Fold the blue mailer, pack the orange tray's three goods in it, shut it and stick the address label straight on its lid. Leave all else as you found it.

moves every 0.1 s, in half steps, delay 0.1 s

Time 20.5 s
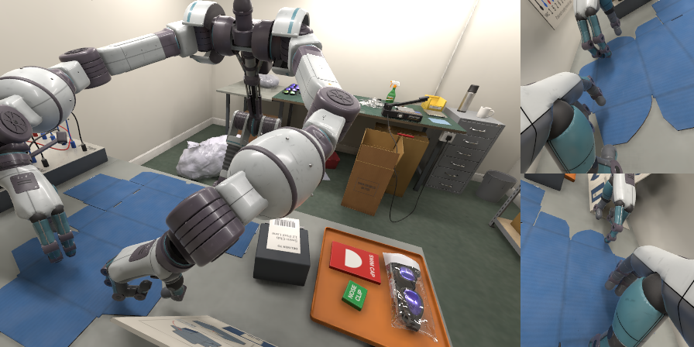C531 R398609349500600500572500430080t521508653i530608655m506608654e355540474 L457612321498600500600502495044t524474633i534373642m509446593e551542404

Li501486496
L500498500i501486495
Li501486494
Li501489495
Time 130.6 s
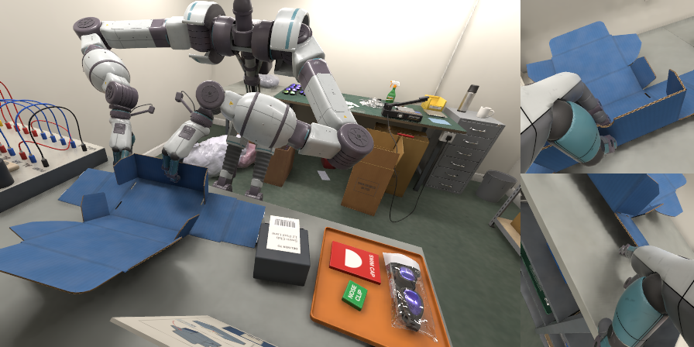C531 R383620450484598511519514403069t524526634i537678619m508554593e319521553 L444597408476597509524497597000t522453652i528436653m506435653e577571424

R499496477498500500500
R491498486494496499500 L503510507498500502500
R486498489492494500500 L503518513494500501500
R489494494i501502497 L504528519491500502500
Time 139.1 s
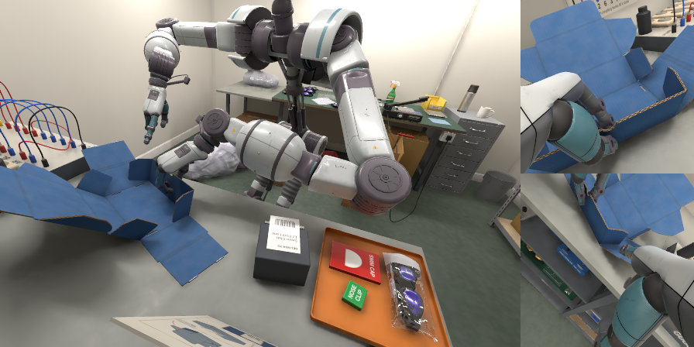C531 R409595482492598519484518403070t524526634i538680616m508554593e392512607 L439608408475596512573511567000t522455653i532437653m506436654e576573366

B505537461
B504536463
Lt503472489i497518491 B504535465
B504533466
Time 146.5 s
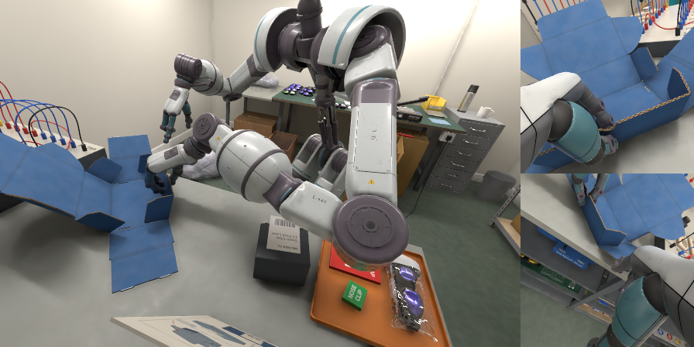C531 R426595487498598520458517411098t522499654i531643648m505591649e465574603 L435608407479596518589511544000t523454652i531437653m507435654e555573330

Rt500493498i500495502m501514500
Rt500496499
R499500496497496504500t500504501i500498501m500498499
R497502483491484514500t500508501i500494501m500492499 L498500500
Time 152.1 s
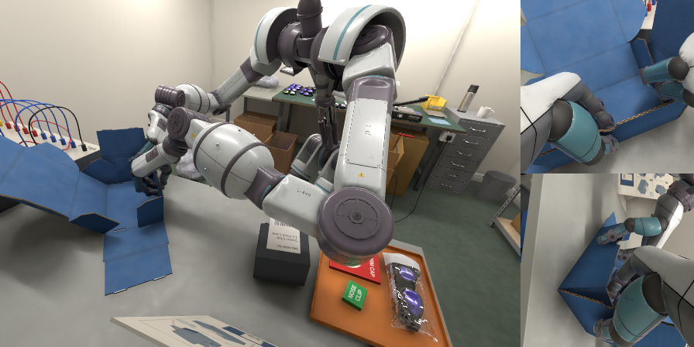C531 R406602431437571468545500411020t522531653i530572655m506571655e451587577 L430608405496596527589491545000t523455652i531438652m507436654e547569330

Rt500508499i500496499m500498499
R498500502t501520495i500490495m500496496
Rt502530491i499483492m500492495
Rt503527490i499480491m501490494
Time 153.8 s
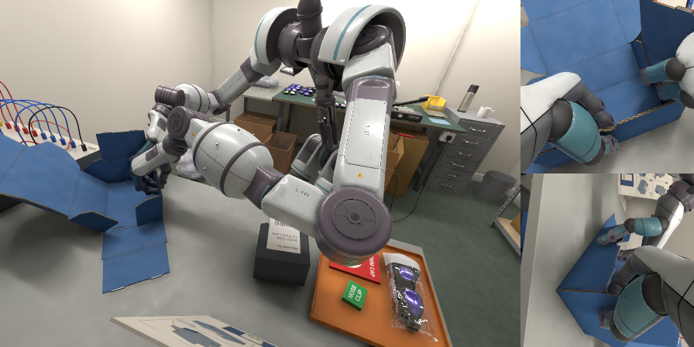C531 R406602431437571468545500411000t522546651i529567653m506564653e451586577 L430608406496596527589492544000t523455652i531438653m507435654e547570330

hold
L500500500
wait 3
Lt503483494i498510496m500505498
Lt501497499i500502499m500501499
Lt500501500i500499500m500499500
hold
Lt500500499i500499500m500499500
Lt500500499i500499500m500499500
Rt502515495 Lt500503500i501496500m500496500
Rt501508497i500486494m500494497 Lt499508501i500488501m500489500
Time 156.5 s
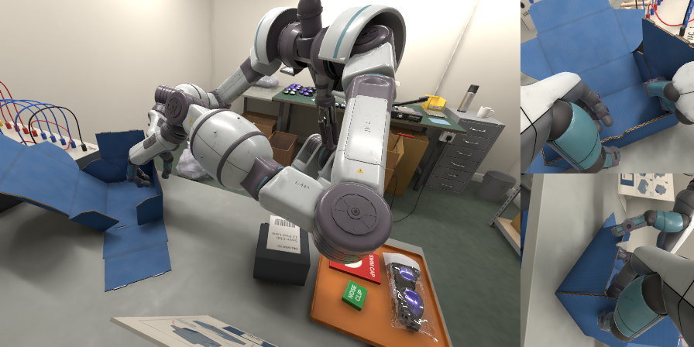C531 R406602432437571468545500411000t521543652i529564654m506562654e451586577 L430597406497596528589490544034t522470653i530415654m506415655e545567329

R500514500t504522492i500482491m501492495 L499454473514496503500e522476480
R500516500t504524491i501481490m501491495 L498476442527490510500e568488475
R500518500t505524491 L501500414538486512500
Ri503481491 L502510398546482515500
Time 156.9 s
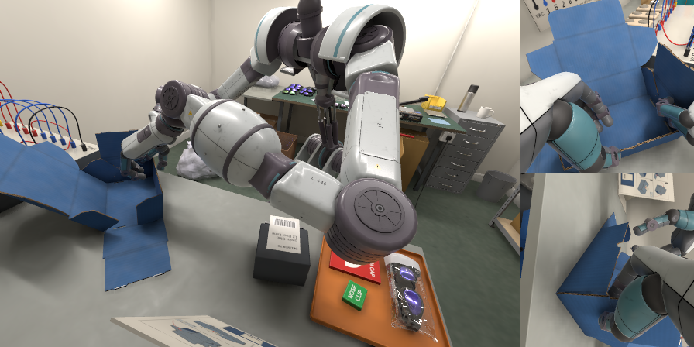C531 R406603432437570468545500411000t519543652i525563653m506562653e452587577 L430589398491591540587488547034t522470653i530415654m506415655e550562325

Rt505526490i503483493m501492496 L501516394547480518500
L501518394547480518500
L501518394547480518500
L501520394547478518500e582490498
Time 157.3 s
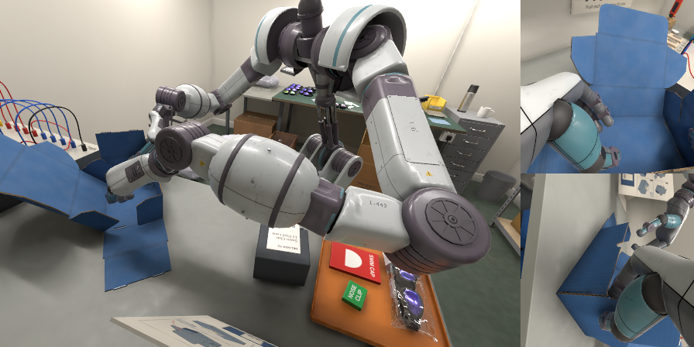C531 R406603432437570468545500411000t519544652i525564654m506562654e452587577 L430591378475571566583480553034t522470653i530415654m506415655e574562322

L501522394547478518500
L501520396548478516500
L500518410540482514500
L498512449523488509500
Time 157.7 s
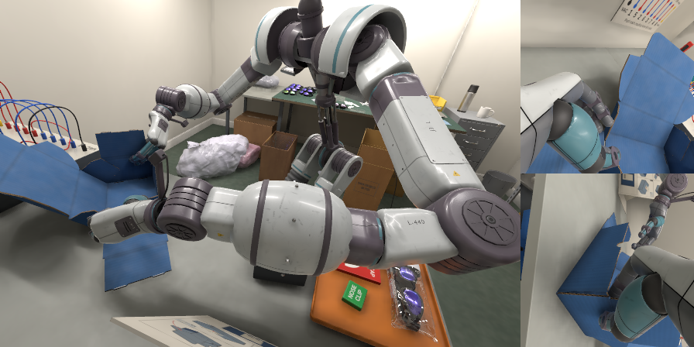C531 R406603432437570468545500411000t519544652i525563654m506562654e452586577 L430594358458542581578471556034t522469653i530415654m506415655e588561323

hold
R498516500
hold
hold
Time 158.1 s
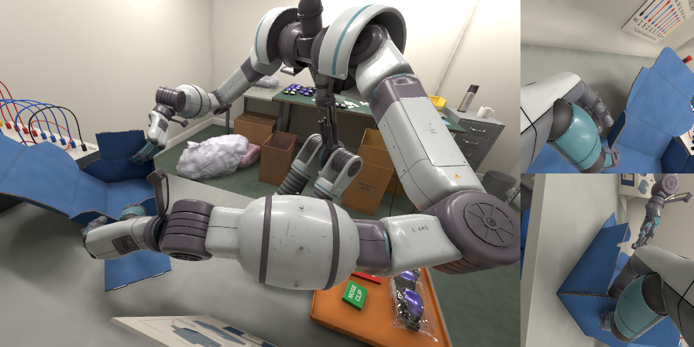C531 R406603432437570468545500411000t519544652i525563654m506562654e452586577 L429594354454536582577469556034t522469653i530415654m506415655e590563324

L498502498
L498504498
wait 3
Lt500501501i500497501
Lt499514502i500481500m500490500
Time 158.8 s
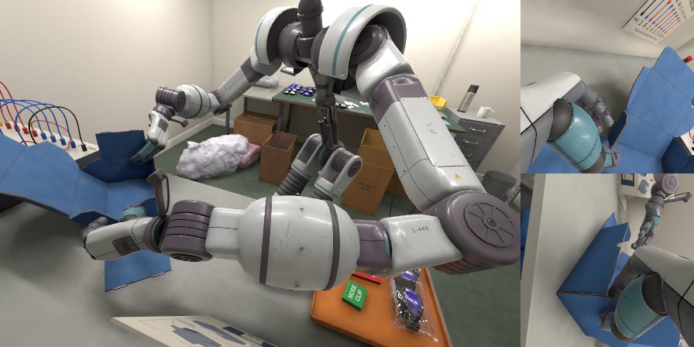C531 R406603432436570468545500411000t519544652i526563654m506562654e452587577 L430595354454536582577469556034t522470653i530415654m506415655e590563324

Lt499541499i500454494m500466498
Lt499561486i500438481m500442487
Lt500558477i500447477m500439478
Lt499536480
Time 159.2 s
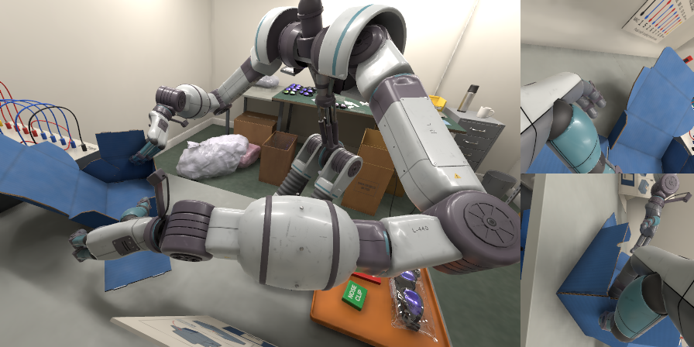C531 R406603432436570468545500411000t519544652i526563654m506562654e452587577 L430595354454536582577469556119t521518649i530361644m506371649e590563324

Lt501516487i500487490
Li500495497m500493495
hold
Lt500501498
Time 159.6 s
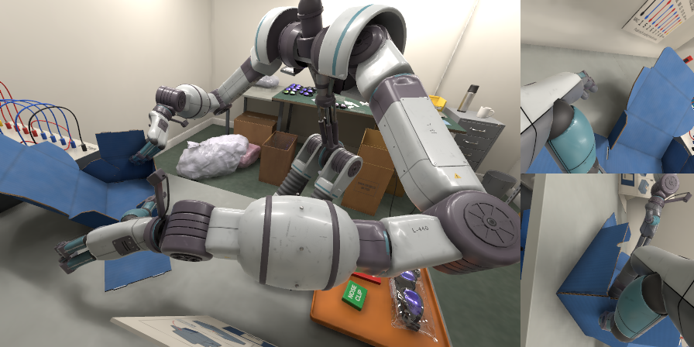C531 R406603432436570468545500411000t519544652i526563654m506562654e452587577 L430595354454536582577469556119t521544631i530340630m506341632e590563324

hold
Lm501504507
hold
hold
Lm500505506
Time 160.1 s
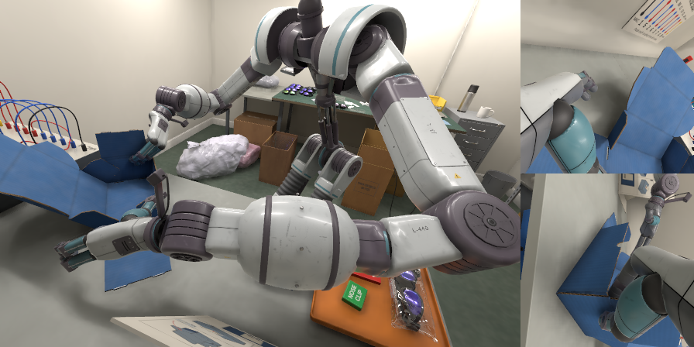C531 R406603432436570468545500411000t519544652i526563654m506562654e452587577 L430595354454536582577469556119t521544630i530340631m506343638e590563324

Lm500505506
Lm500505506
Lm500501503
Lm500498501
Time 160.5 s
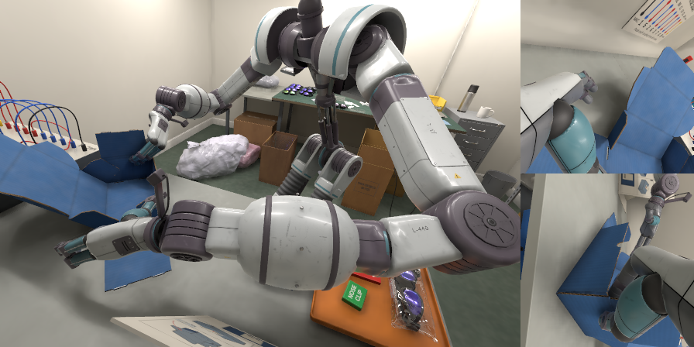C531 R406603432436570468545500411000t519544652i526563654m506562654e452587577 L430595354454536582577469556119t521544630i530340631m506349644e590563324

Lm500496500
Lm500496500
Lm500496500
Lm500495500
Lm500495499
L490508508502500498500m500495499
L471522531506498493500m500494498
L455532550506496491500m500495498
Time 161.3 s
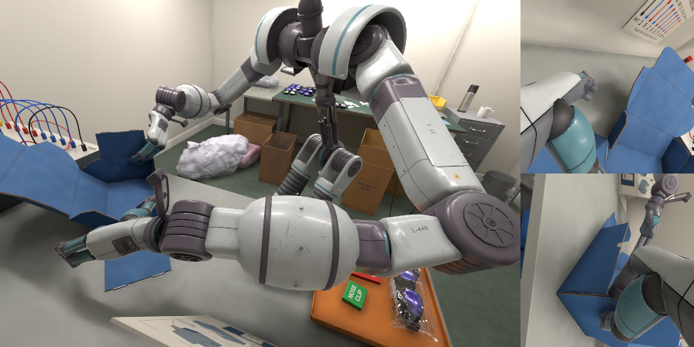C531 R406603432436570468545500411000t519544652i526563654m506562654e452586577 L429595354454535582576469556119t521544630i530340631m506338644e590563324

L453530558506498493500m500495498
L460524557m500495498
L464518556
L469516553m500496498
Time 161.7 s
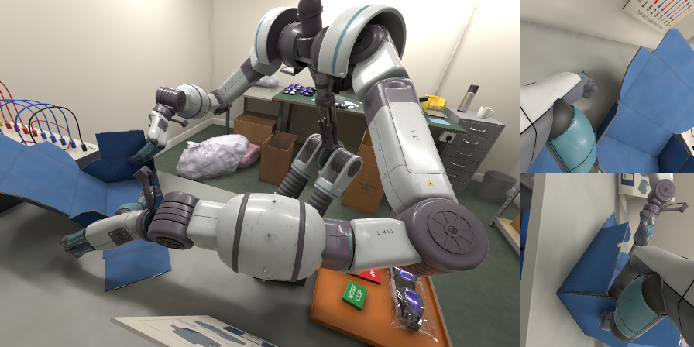C531 R406603432436570468545500411000t519544652i526563654m506562654e452587577 L419601367455534582574463556119t521544630i530340631m506330641e578572328

L472510545m500496498e471518510
L476504540m500496498
L480502537m500497499
L489502534m500498499
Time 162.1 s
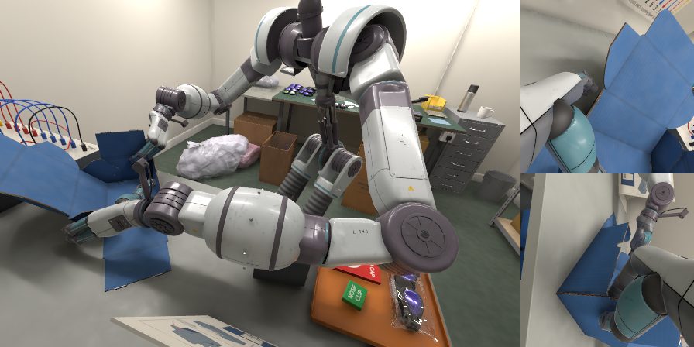C531 R406603432436570468545500411000t519544652i526563654m506562654e452587577 L414602377455535582574463556119t521544630i530340631m506325639e572576330

L505500526
L520498520
L527498518498500502500
L527498518
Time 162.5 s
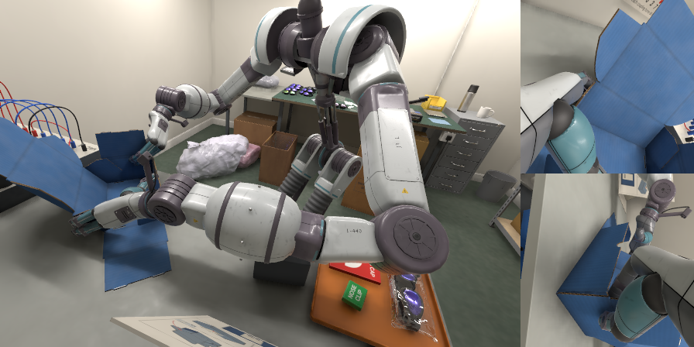C531 R406603432437570468545500411000t519544652i526563654m506562653e452587577 L415602382454535582574463557119t521544630i530339630m506324638e574577331

L525500515497502504500
L523502515497502505500
L522502515496502507500
L518502512497500505500
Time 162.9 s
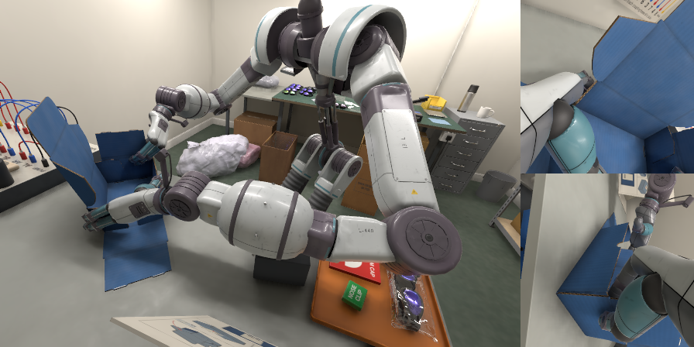C531 R406603432437570468545500411000t519544652i526563654m506562653e452587577 L421601385453536581575467558119t521544630i530338630m506324638e580577332

hold
Li500502501
hold
hold
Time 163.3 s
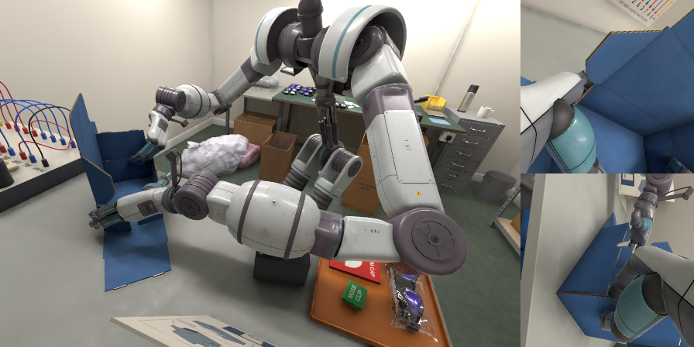C531 R406603432437570468545500411000t519544652i526563654m506562654e452587577 L424602386452536580575470558119t521544630i530339630m506324638e582578332

L494506499497502505500
L492512498494500509500
L494514499494500507500
L500510500495500505500
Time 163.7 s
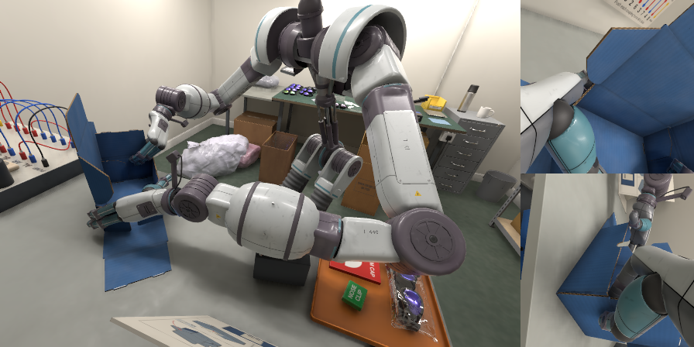C531 R406603432436570468545500411000t519544652i526563654m506562653e452587577 L423603386451536580577474559119t521544630i530339630m506324638e583579333

hold
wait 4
R498514500t503513496i502491496m500496498
Rt501500500i500499500m500499500 Lt499501499
R498512500t500499500i500501500m500501500
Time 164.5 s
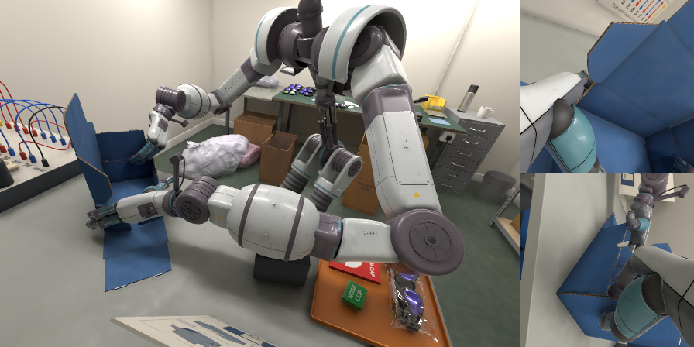C531 R406603432437570468545500411000t519543652i526564654m506562654e452587577 L423603386451537579577476559119t522544630i530340630m506324638e583580334

R500510500
R498506500t500500499i500501500m500501500
R498502502t501500500
R500500502t501496500i499505500m500505500 Lt499500500
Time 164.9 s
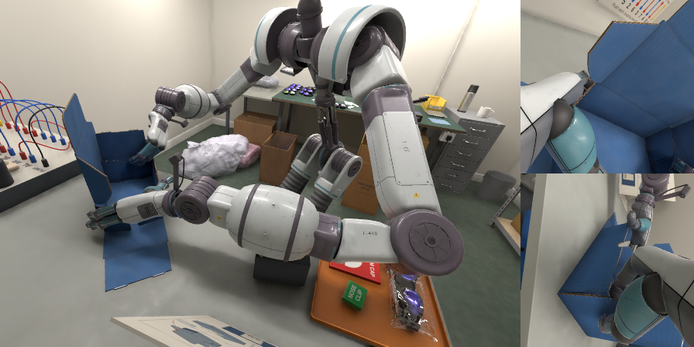C531 R406603432437571468545500411004t518541652i526565654m506565654e452587577 L423603386451537579577476559119t522545630i530340630m506324638e583580334

R502496502t502491501i500515501m501511500
R507482506498500500500t503487500i502519500m501519500
R514466509t503487500i503513500m500515500
R520456512496500499500t502491500i504505500m499508500
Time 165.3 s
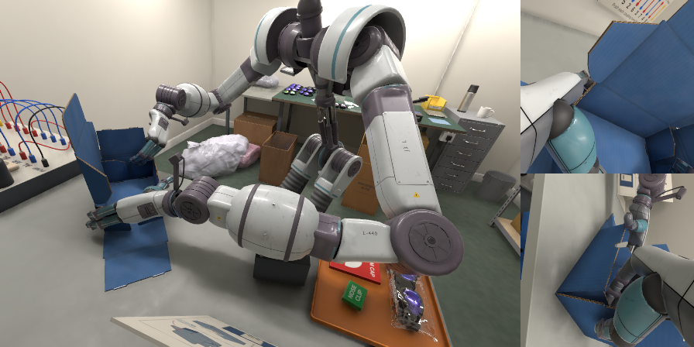C531 R407600433437571468545499411030t521529653i526581654m507579654e452586578 L423603386451537579577476559119t522545629i530340630m506324638e583580334

R521454517496500497500
R521458525496498497500
R524458533495498497500t500501500
R525462546493500496500t500503500
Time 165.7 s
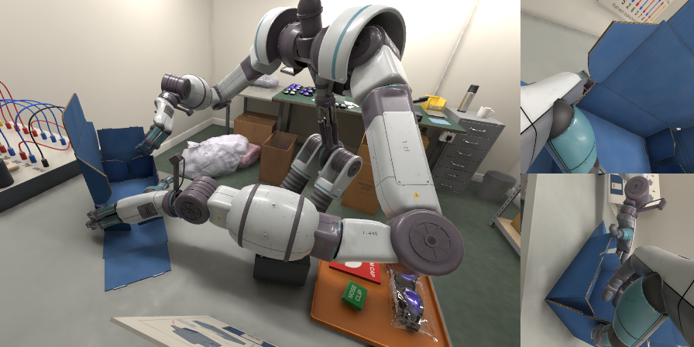C531 R413590438439571465546495411041t522522653i530583655m505584654e451580585 L423604386451537579577476559119t522545629i530340630m506324638e583580334

R524464554493502494500t500504500
R513464556495502487500t499504500e515444566 L500502502
R494462558496504479500t499504500e504430560
R467458561501506467500t499504500e489418553
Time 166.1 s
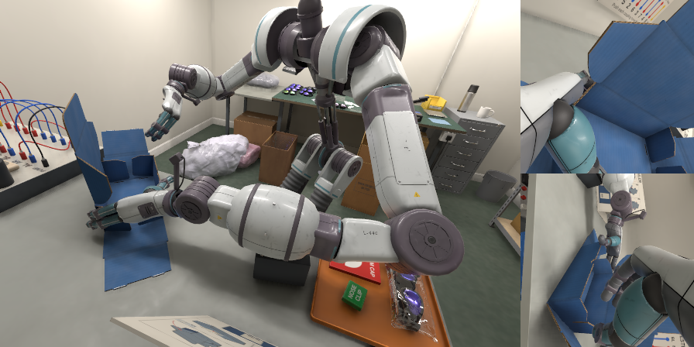C531 R416582448443573463544489411037t522526653i530583655m505584654e454571596 L423603386451537579577477559119t522545629i530340630m506324638e583580334

R447456561503508458500t499504500
R435458560504510452500
R429466559504508450500t500503500
R421488555502504449500
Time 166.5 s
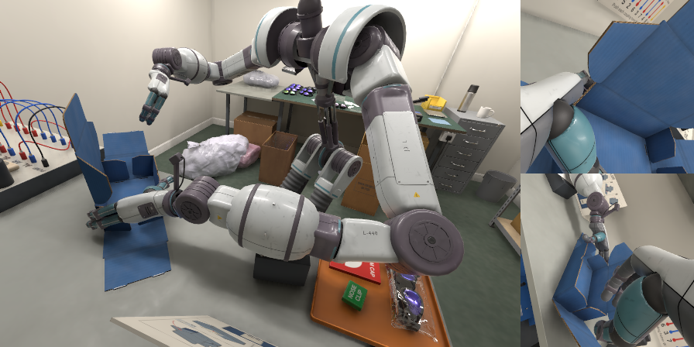C531 R407574461466588467533479408032t521530653i530583655m505584654e451555605 L423603386451537579577476559119t522545629i530340630m506324638e583580334

R414510550500502451500
R407528544500498451500
R411536537499496453500
R443526521500498469500
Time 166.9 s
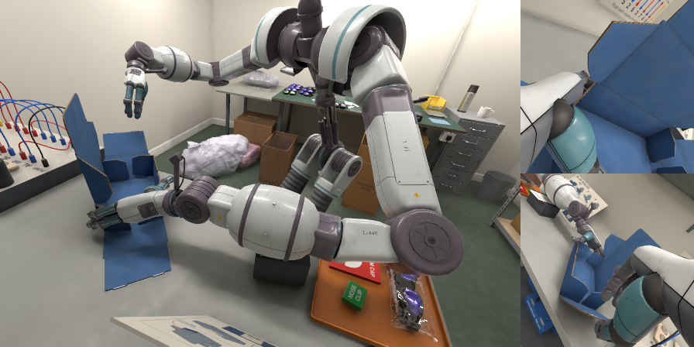C531 R390576472499594467524468408031t521532653i530583655m505584654e447555602 L423604386451537579577476559119t522545629i530340630m506324638e583580334

R480512506 L500502500
hold
hold
R498502500500500500500
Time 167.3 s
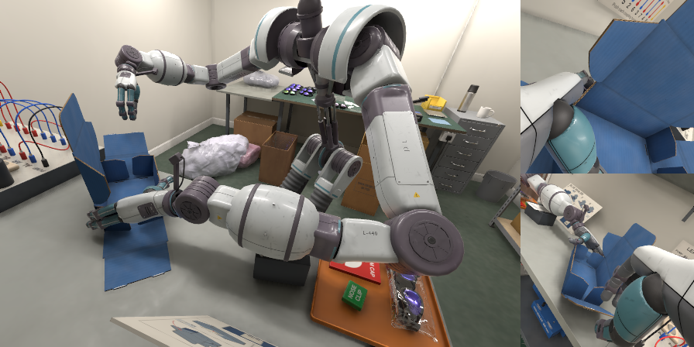C531 R386579474508594467521466408031t521532653i530583655m505584654e445559596 L423604386451537579577476559119t522545629i530339630m506324638e583580334

hold
R497516505498500500500
R497538514494500499500
R494558519492500498500
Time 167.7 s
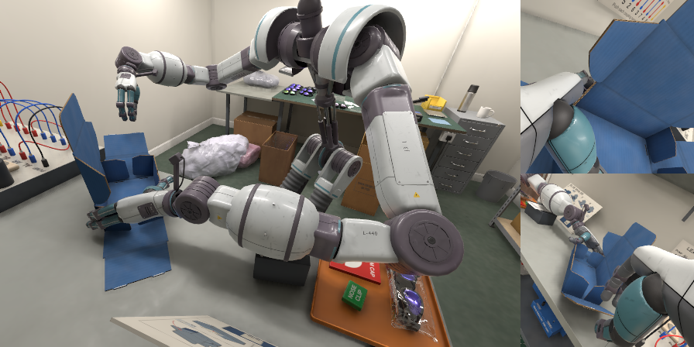C531 R386582475508593465521464409031t521532653i530583655m505584654e446561597 L423604386451537579577476559119t522545629i530339630m506324638e583580334

R492564521490502498500
R494564517492502498500
R498560510494500499500
R501546496494498499500
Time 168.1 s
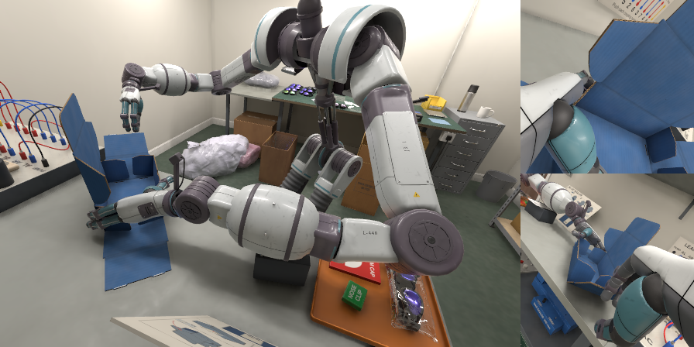C531 R385594478509591459520459411031t521532653i530583655m505584654e451566598 L423604386451537579577476559119t522545629i530339630m506324638e583580334

R503528486496498499500
R505508476496496499500
R508492469496494499500
R512482464498494500500
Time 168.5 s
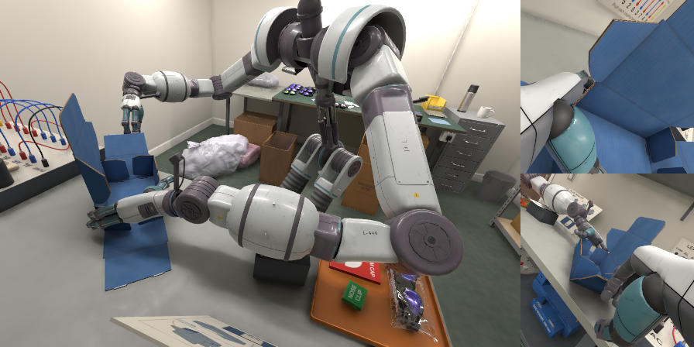C531 R386598473511589456522454414031t521532653i530583655m505583654e452572593 L423604386451537579577476559119t522545629i530339630m506324638e583580334

R514476460498496500500e483502482
R517472457496496497500e484504480 Le499494496
R517472458495496497500m501500501e486506479
R515472458494496499500
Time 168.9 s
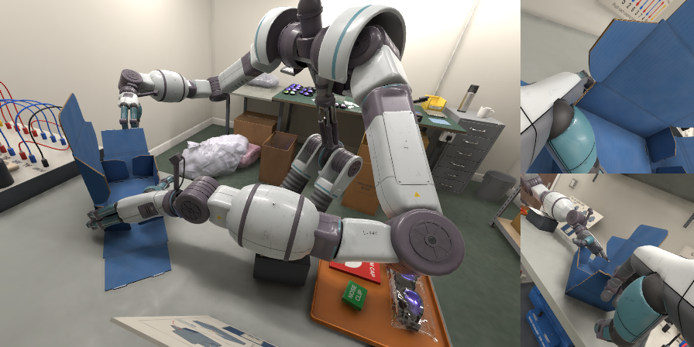C531 R389593466513588455524453415031t521532653i530583655m505583654e449572590 L423603386451537579577476559119t522545629i530339630m506324638e583580333

R515474458496496499500
R513478468496496499500
R505490485
hold
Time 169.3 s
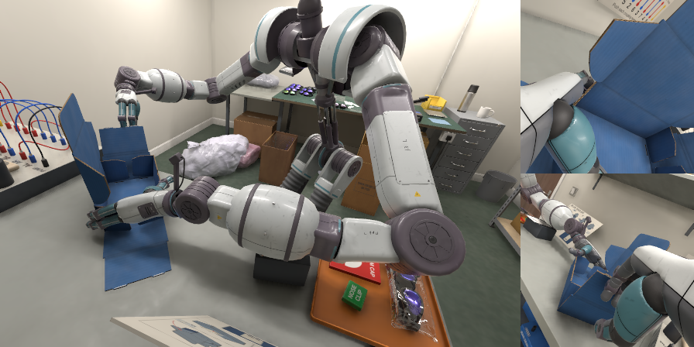C531 R392588458515587453526450417031t521532653i530583655m506583655e446574585 L423604386451537579577476559119t522545629i530339630m506324638e583579333

hold
R500500500
R503498486498496500500t500497500i500504500m499504499
R507494465494492499500t500493500i500508500m499508499
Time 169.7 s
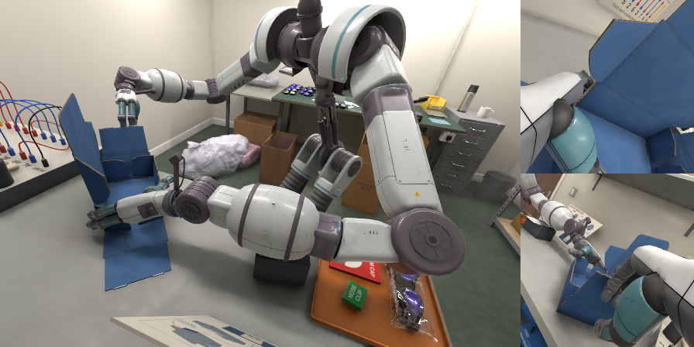C531 R392588457516586452527450418032t521532653i530584655m506584655e446575584 L423604386451537579577476559119t522545629i530339630m506324638e583579333

R511492447493488496500t500491501i500510500m499511500
R514496444493488496500t500493500m500510500
R516498442493490496500i500503500m500507500
R517500444494492499500
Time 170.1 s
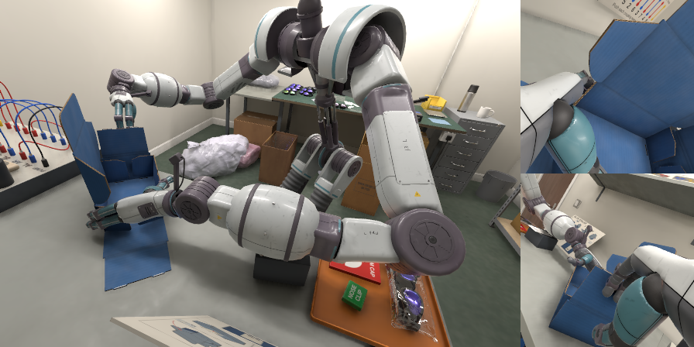C531 R395587447521583449532445423050t521523653i530593655m506594654e443579576 L423604386451537579577476559119t522545629i530339630m506324638e583579333

R517504446496492499500
R514512452495494497500e492516462
R513520458495494497500m500499500
R512524464495496497500
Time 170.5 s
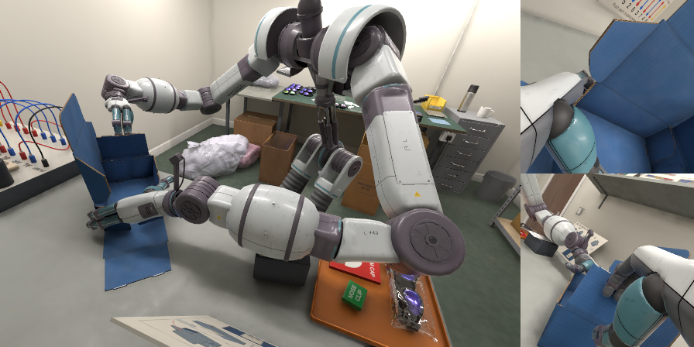C531 R399589435526581447535441427052t521523653i530593655m506597654e441584564 L423604386451537579577476559119t522545629i530339630m506324638e583579333

R509526467496498499500m500497500
R508530473496498499500
R506524481i500501500
R502514490
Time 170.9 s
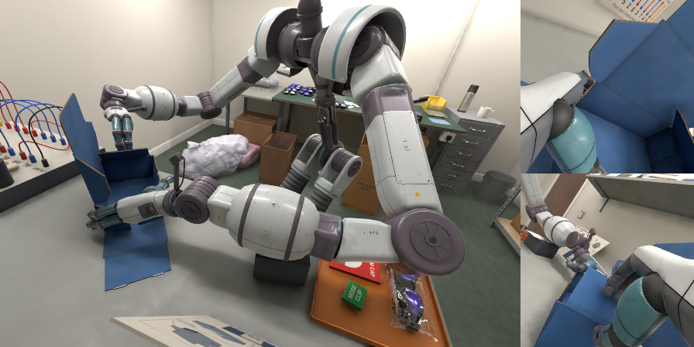C531 R401594430528579445536438430050t521522653i530593654m506594654e442588559 L423604386451537579577476559119t522545629i530339630m506324638e583579333

R500504498500502500500
hold
hold
hold
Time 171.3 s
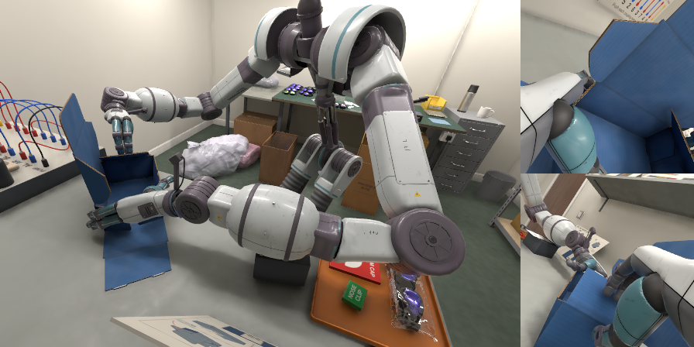C531 R401594429528578445535438430051t521522653i530593654m506594654e442588559 L423604386451537579577476559119t522545629i530339630m506324638e583579333

hold
R500506498
R500512498
R500514498500500500500
R500514500
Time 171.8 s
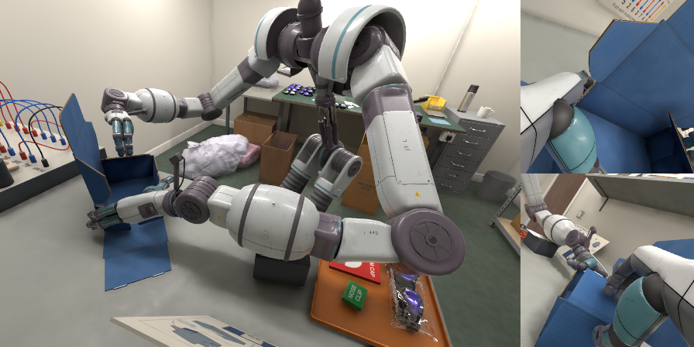C531 R401595429528578445535438430051t521522653i530594654m506594654e443589559 L423604386451537579577476559119t522545629i530339630m506324638e583579333

R500514500500500500500
R500516500m500498500
R500514500m501497500
R500512498505502503500m501496500
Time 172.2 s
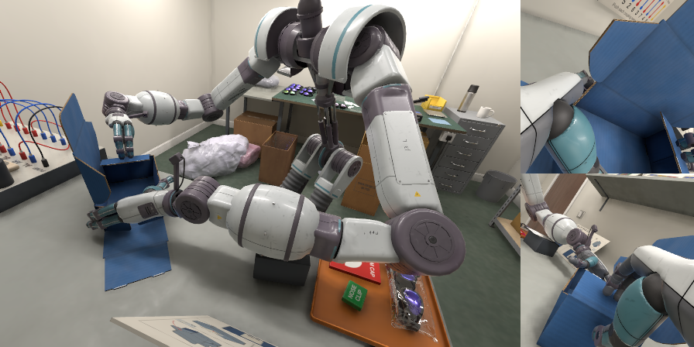C531 R401598429528578444535437430052t521522653i530594654m505596654e444590559 L423604386451537579577476559119t522545629i530339630m506324638e583579333

R499512496513502507500m501495500
R497510493519500508500
R496508489520500510500m500495500
R497508487522500511500
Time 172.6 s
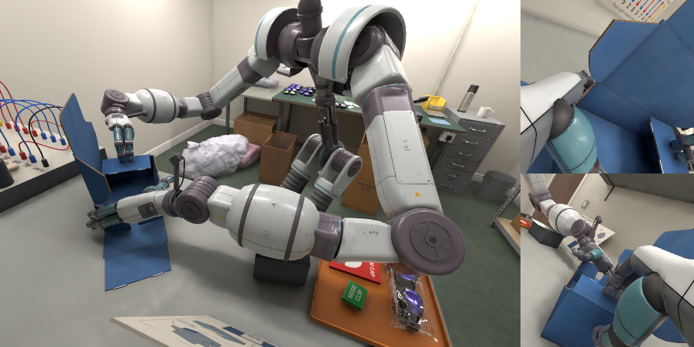C531 R401600428524584452537446425051t521522653i530594654m507594655e442588559 L423604386451537579577476559119t522545629i530339630m506324638e583579333

R498508489522500511500m499496499
R498508491522500511500
R500510492522500511500
R502510492522500511500m500499500
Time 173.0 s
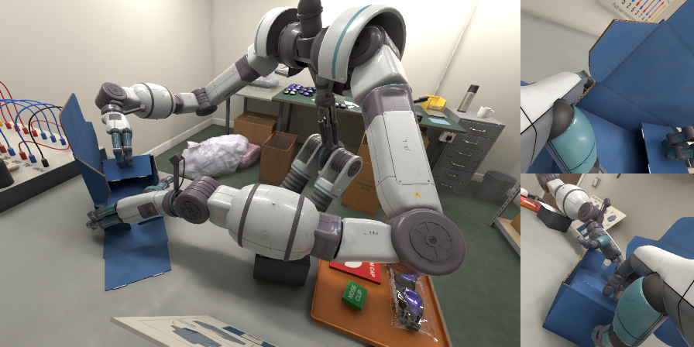C531 R400602427517592466541462417050t521522653i530594654m506591654e436583557 L423604386451537579577476559119t522545629i530339630m506324638e583579333

R502510492522500511500m500500501e473472490
R499510494522500511500m500501500
R499510494520500510500m500501500
R501512494518500510500m500501500
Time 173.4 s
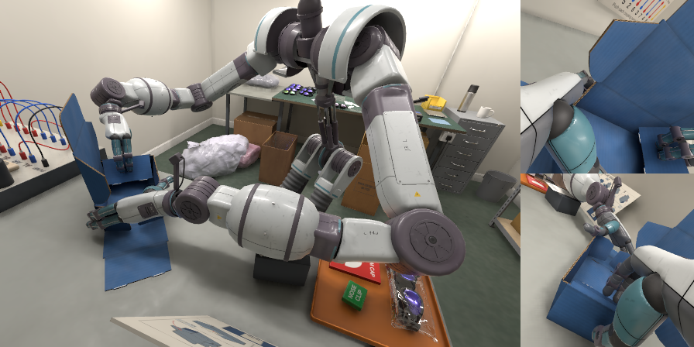C531 R400605426509598483544481412050t521522653i530594654m506592654e430577553 L423604386451537579577476559119t522545629i530339630m506324638e583579333

R501512494516500509500
R501512494517500508500
R499510494517500508500
R499508496515502507500
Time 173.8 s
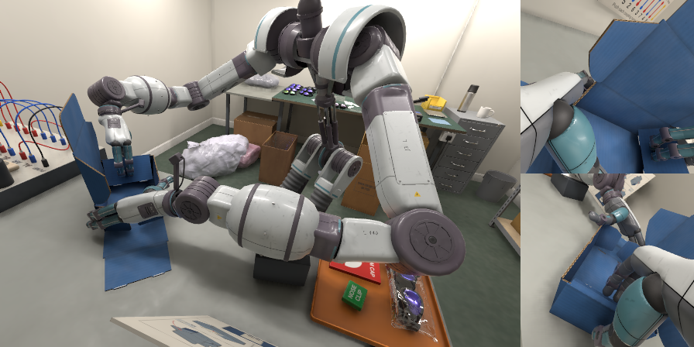C531 R400607425503600493545493411051t521522653i530594654m506593654e427575551 L423604386451537579577476559119t522545629i530339630m506324638e583579333

hold
R500502500502500500500
hold
Rm500500501
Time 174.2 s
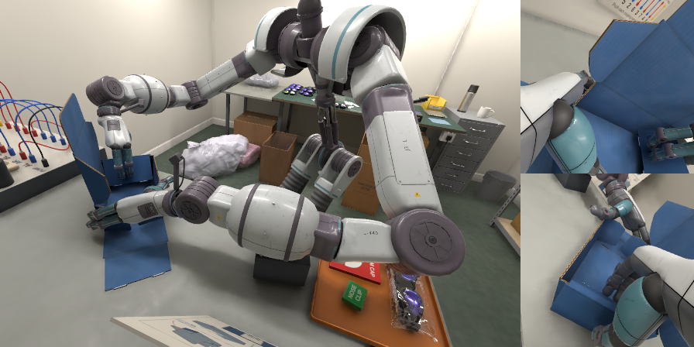C531 R400608425501600498544498410051t521522653i530594654m506593654e426574549 L423604386451537579577476559119t522545629i530339630m506324638e583579333

hold
Lt499495503m499529505
Lt499492507
Rm500500499 Lt499489510
Lt498490510m500512504
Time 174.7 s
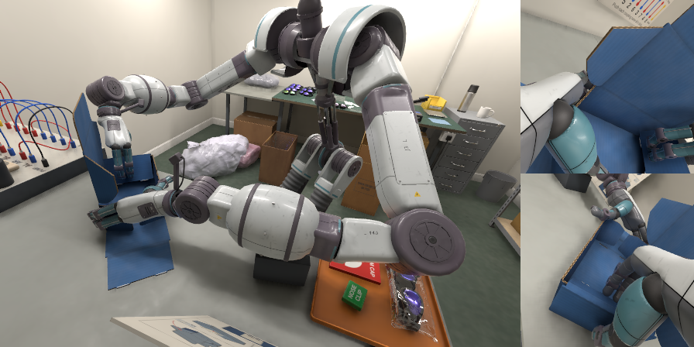C531 R400608425501600498544498410051t521522653i530594654m506594655e426574549 L423604386451537579577476559119t524542633i530340630m505348642e583579333

Lt497499501i500502502m501510505
Lt497502497i500503502
Lt497502496
Rm500499500 Lt496496501i500504503m500509504
